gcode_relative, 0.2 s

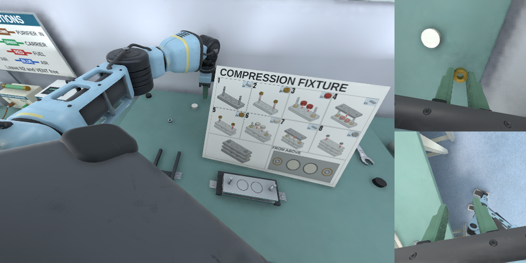R 340 -371 171, 1 -1 -100, -87 -49 -1, 41. L 671 389 40, 1 0 -100, 87 49 1, 21. Base. Head 39 50. Camera 181 48 470, 50 40 -76, 62 -78 0

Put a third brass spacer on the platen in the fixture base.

T2 G91 G1 X-25.1 Y3.7 Z20.0 A0.0 B0.0 C0.0 S0.0
